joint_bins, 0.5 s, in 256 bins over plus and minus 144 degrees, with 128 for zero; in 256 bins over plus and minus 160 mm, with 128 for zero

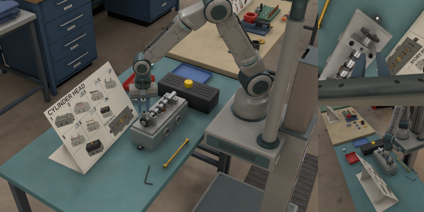R joints -43 25 -7 112 5 43 83, 435 285 160, 0 0 -100, 76 65 0, 22. Torso joints 554. Camera -289 1296 1144, 43 -66 -61, -84 -54 0

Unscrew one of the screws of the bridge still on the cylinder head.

117 130 115 128 137 129 176 50 128
